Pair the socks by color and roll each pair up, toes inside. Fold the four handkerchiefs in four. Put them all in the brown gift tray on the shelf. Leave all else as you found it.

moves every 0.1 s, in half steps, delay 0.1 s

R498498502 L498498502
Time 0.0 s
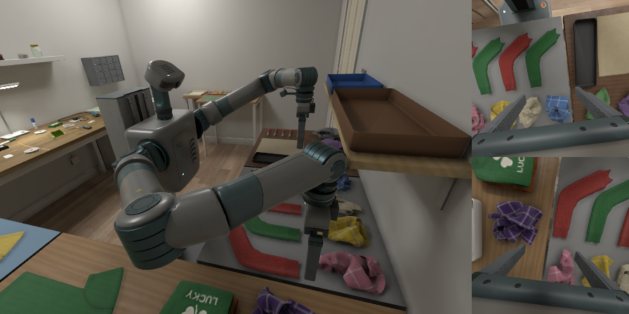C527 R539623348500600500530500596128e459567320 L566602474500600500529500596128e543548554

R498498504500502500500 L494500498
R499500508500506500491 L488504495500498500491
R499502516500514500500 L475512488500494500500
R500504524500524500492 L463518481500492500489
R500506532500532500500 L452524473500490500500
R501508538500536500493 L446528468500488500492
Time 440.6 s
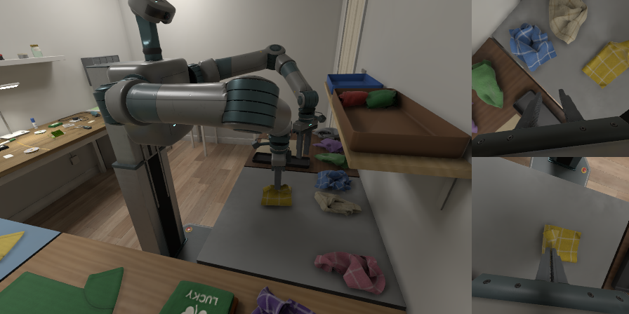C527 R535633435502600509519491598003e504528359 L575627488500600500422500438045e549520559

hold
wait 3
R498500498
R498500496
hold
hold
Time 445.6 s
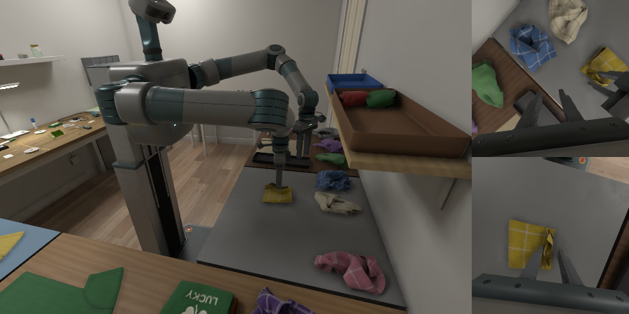C527 R542648462500600500520500598039e517540391 L575627488499600500422500438045e549520559

R489480455500500502492
R489502453
R489520463
R493534480
R495538492e500526504
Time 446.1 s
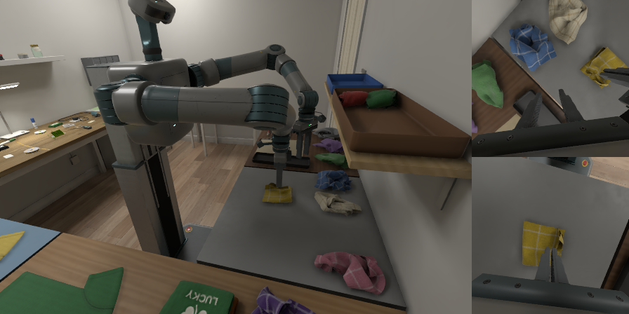C527 R540646453500600500520500598005e515538383 L575627488500600500422500438045e549520559

R498534498e503522512
R498526500
R498514500
R498506498500500500497
R498500498
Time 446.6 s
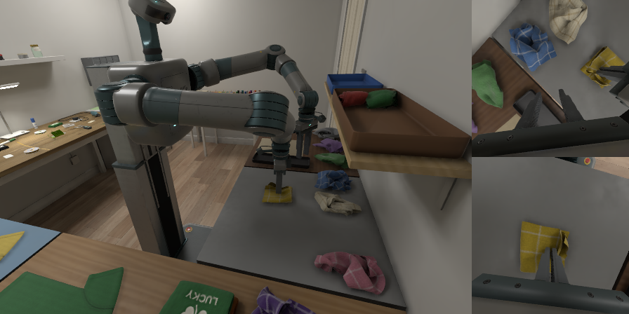C527 R540652453499600500520500598005e515541385 L575627488500600500422500438045e549520559

R498498498500500500506
hold
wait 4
R498500500
R498502500
R498504500
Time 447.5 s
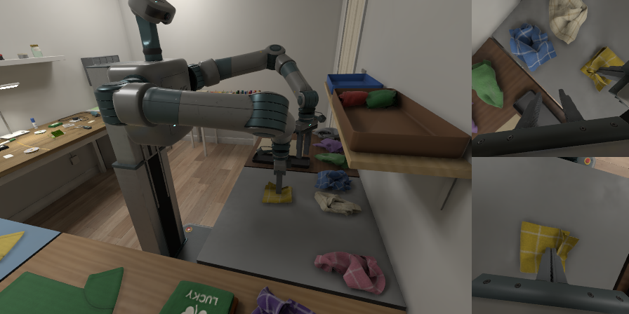C527 R540653453499600500520500598002e515541385 L575627488500600500422500438045e549520559

hold
hold
hold
R498502498502500500508
R498502500504498498500
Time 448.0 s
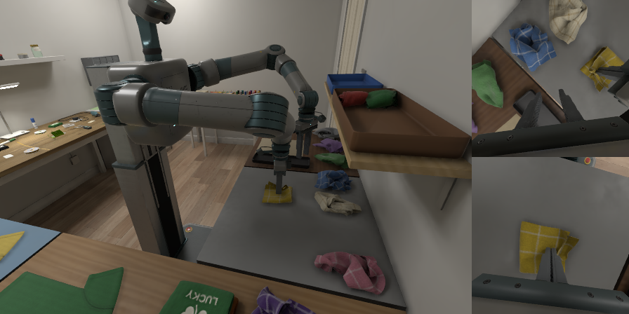C527 R540653453499600500520500598002e515541385 L574627488500600500422500438045e549520559

R498502504506498498509
R499502508
R499502510500500500508
R499502512
R499502510498500500508
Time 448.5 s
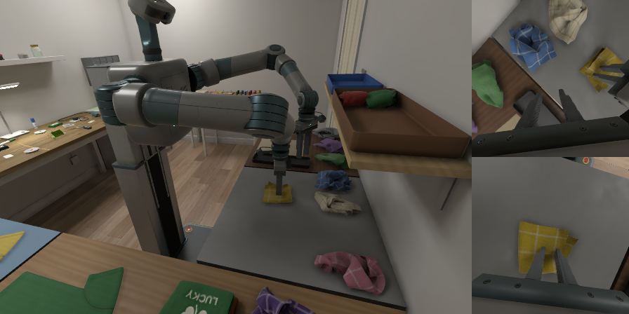C527 R541653454500600501519499598025e515542385 L574627488500600500422500438045e549520559

R499502510
R499502510
R499502508
R498502506
hold
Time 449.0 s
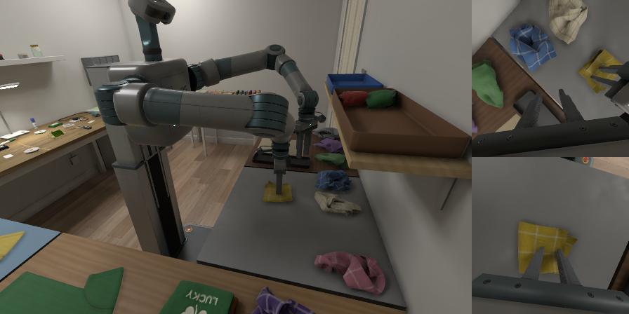C527 R541653456500600501519499598033e515542387 L574627488500600500422500438045e549520559

R496502502500500500503
R496502500500500500503
hold
R496502500500500500497
hold
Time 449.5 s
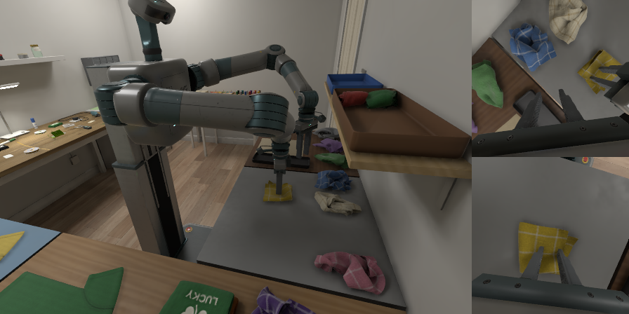C527 R541653457500600501519499598033e515542387 L575627488500600500422500438045e549520559

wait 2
R496496498
R496486498
R496474498500500500503
R498462500498500500500
R498464500
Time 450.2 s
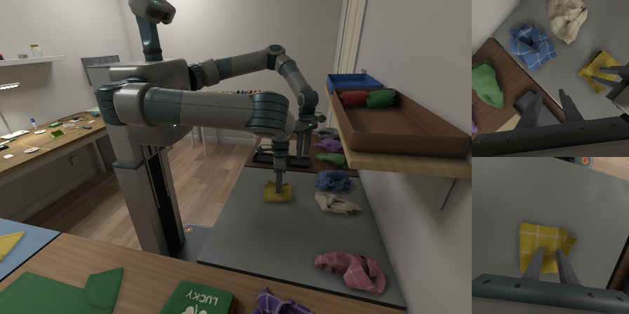C527 R541650456500600501519499598036e515540387 L575627488499600500422500438045e549520559

R498472500
R496484498
hold
hold
hold
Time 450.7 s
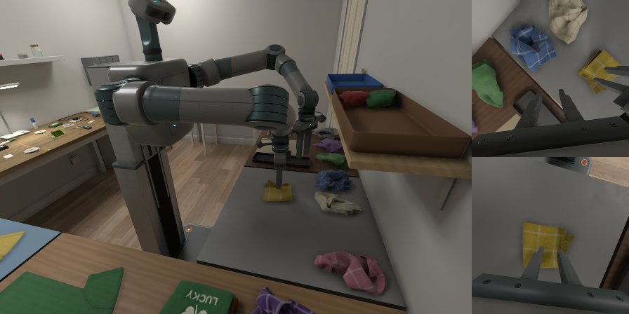C527 R541646457500600500519500598036e515537386 L575627488500600500422500438045e549520559

R497496492
R495492484500498500500
R492488471500496500500
R489484461500494500503
R486488449502494500500
R484492445502494500503
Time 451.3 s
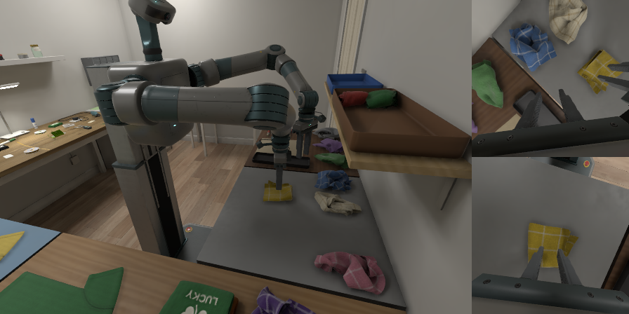C527 R540644451500600500517500599039e514535380 L575627488499600500422500438045e549520559

R484500443502494500500
R486504449502496500500
R487504461502496500500
R490504473
R493500484
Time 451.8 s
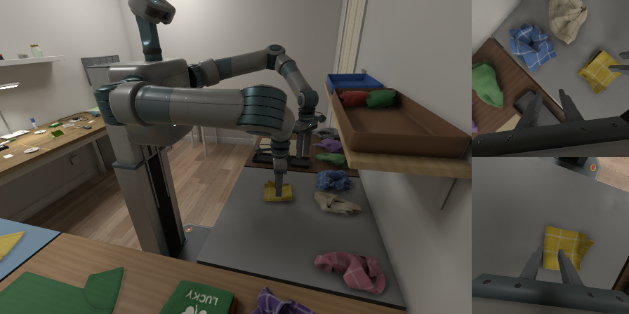C527 R537644441500600502513498599040e510535370 L575627488500600500422500438045e549520559

hold
R498498498
hold
hold
R498506500500498500500e502504504
R496514500500498500497e502508506
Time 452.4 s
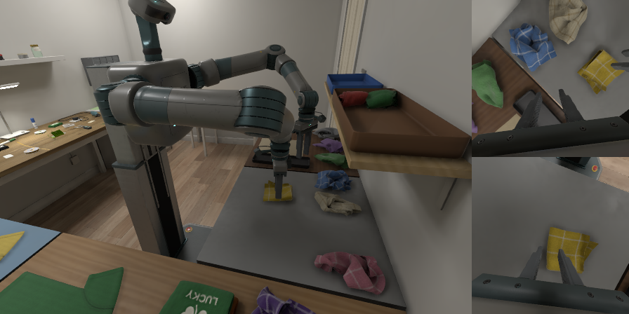C527 R537645439500600502513498599040e509535370 L575627488500600500422500438045e549520559

R496526500500498500500e502520506
R494532500500498500500e502524506
R494532500
R496524500
R498514500
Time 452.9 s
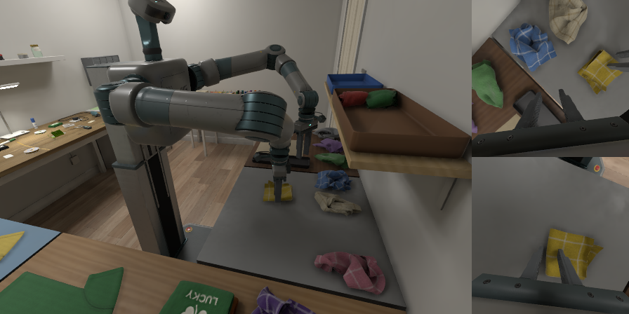C527 R536651440500600502511498599037e510539371 L575627488500600500422500438045e549520559

R498510500
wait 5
R498500500
hold
R498502500
R498502498
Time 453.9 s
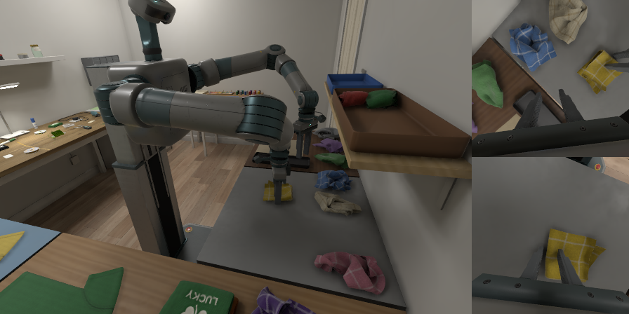C527 R536653440500600502511498599037e510540372 L575627488500600500422500438045e549520559

hold
hold
R498502500502498500494
R498502502
R498502504502500500493
R498502506502500500500
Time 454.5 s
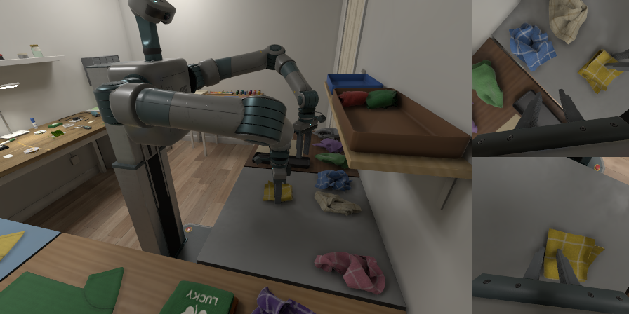C527 R537653441500600503510497599024e510540371 L575627488500600500422500438045e549520559

R499502508502500498490
R499502510502500498490
R499502510502500500495
R499502510
R499502510502500500496
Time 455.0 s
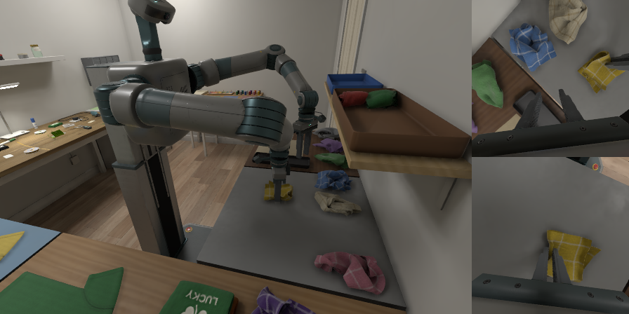C527 R537653442500600504510496599011e510541372 L574627488500600500422500438045e549520559

R499502508
R499502508500500500497
R498502506500500500500
hold
hold
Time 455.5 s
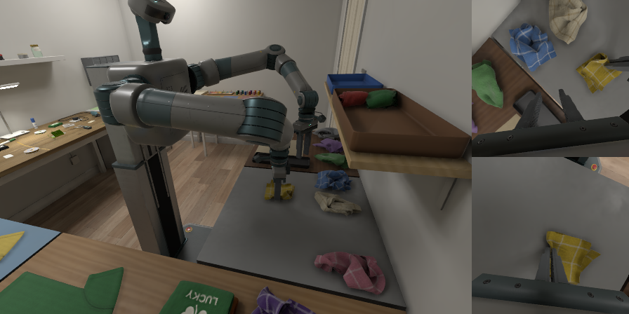C527 R537653444500600505510495599004e511541373 L574627488500600500422500438045e549520559

hold
R496502500500500500496
R496502500500500500497
R498498500500500500504
hold
hold
